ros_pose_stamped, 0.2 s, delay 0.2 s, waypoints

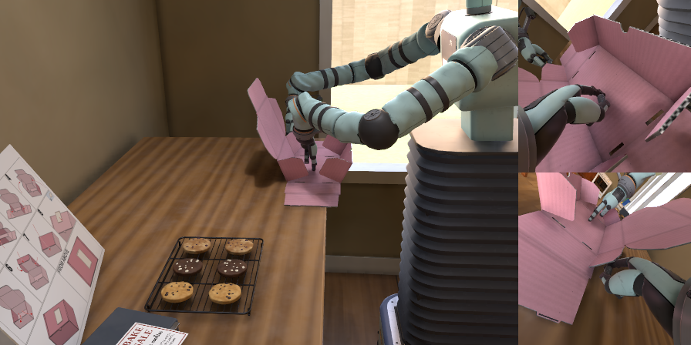R 539 -223 824, 3 10 -99, 26 96 10, 0, tips 28 66 79, 24 93 102, 4 33 53. L 471 69 825, 0 27 -96, 0 96 27, 0, tips 28 -65 80, 24 -93 102, 4 -33 54. Base. Camera 423 1488 1378, 13 -92 -37, -99 -12 -3
right_pose: {position: {x: 0.5393, y: -0.2232, z: 0.8241}, orientation: {x: 0.132, y: 0.990, z: 0.051, w: 0.006}}
right_gripper: {position: 0.0000}
right_thumb: {thumb_x: 0.0277, thumb_y: 0.0658, thumb_z: 0.0793}
right_index: {index_x: 0.0239, index_y: 0.0927, index_z: 0.1019}
right_middle: {middle_x: 0.0044, middle_y: 0.0333, middle_z: 0.0533}
left_pose: {position: {x: 0.4715, y: 0.0690, z: 0.8245}, orientation: {x: 0.000, y: -0.991, z: -0.137, w: 0.002}}
left_gripper: {position: 0.0000}
left_thumb: {thumb_x: 0.0278, thumb_y: -0.0649, thumb_z: 0.0799}
left_index: {index_x: 0.0242, index_y: -0.0927, index_z: 0.1020}
left_middle: {middle_x: 0.0044, middle_y: -0.0334, middle_z: 0.0536}
base: {forward: 0.0000, left: 0.0000, turn_left: 0.000}

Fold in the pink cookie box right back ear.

right_pose: {position: {x: 0.4993, y: -0.2032, z: 0.8318}, orientation: {x: 0.121, y: 0.991, z: 0.053, w: 0.007}}
right_thumb: {thumb_x: 0.0278, thumb_y: 0.0661, thumb_z: 0.0796}
right_index: {index_x: 0.0243, index_y: 0.0930, index_z: 0.1023}
right_middle: {middle_x: 0.0044, middle_y: 0.0333, middle_z: 0.0532}
left_pose: {position: {x: 0.4708, y: 0.0700, z: 0.8156}, orientation: {x: 0.003, y: -0.988, z: -0.156, w: 0.001}}
left_thumb: {thumb_x: 0.0273, thumb_y: -0.0654, thumb_z: 0.0794}
left_index: {index_x: 0.0232, index_y: -0.0984, index_z: 0.0992}
left_middle: {middle_x: 0.0045, middle_y: -0.0340, middle_z: 0.0544}
base: {forward: 0.0001, left: -0.0007, turn_left: 0.000}
